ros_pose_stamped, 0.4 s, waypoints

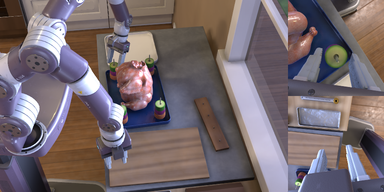R 334 -201 1134, 0 0 -100, -89 -45 0, 40. L 242 464 909, -20 -30 -93, -84 55 0, 53. Base. Camera 465 -837 2195, -4 65 -76, 100 7 0
right_pose: {position: {x: 0.3344, y: -0.2013, z: 1.1341}, orientation: {x: -0.851, y: 0.525, z: -0.002, w: 0.001}}
right_gripper: {position: 0.0400}
left_pose: {position: {x: 0.2417, y: 0.4636, z: 0.9088}, orientation: {x: 0.468, y: -0.864, z: 0.088, w: 0.162}}
left_gripper: {position: 0.0531}
base: {forward: 0.0000, left: 0.0000, turn_left: 0.000}

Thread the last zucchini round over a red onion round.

right_pose: {position: {x: 0.3341, y: -0.2017, z: 1.1341}, orientation: {x: -0.851, y: 0.525, z: -0.002, w: 0.002}}
left_pose: {position: {x: 0.2470, y: 0.4912, z: 0.9712}, orientation: {x: 0.475, y: -0.876, z: 0.039, w: 0.075}}
base: {forward: 0.0000, left: -0.0002, turn_left: 0.000}
